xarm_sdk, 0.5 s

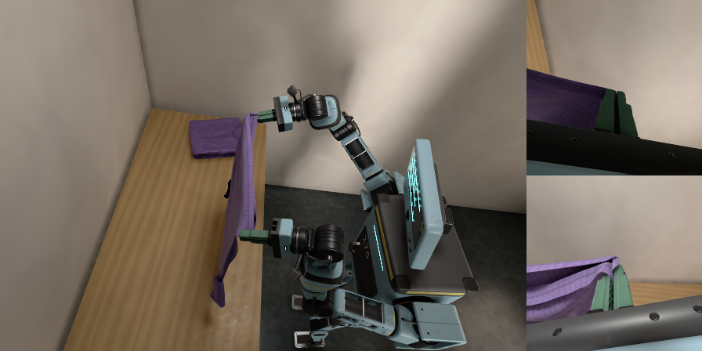R 597 -301 738, 95 14 -27, 18 -97 14, 3. L 598 119 733, 95 -13 -28, 27 -12 96, 3. Base. Camera 651 452 1436, -11 -60 -80, -99 -4 16
right.set_servo_cartesian([597.3, -301.3, 737.9, 152.7, -72.0, 37.0])
right.set_gripper_position(20)
left.set_servo_cartesian([598.1, 119.3, 732.6, 106.4, -4.9, 81.1])
left.set_gripper_position(21)
base.move(0.0, 0.0, 0.0)

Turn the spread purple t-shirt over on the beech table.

right.set_servo_cartesian([597.2, -301.2, 738.0, 152.3, -72.0, 37.3])
right.set_gripper_position(8)
left.set_servo_cartesian([598.0, 119.4, 732.6, 106.3, -4.8, 81.1])
left.set_gripper_position(1)
base.move(46.0, -23.0, 0.1)
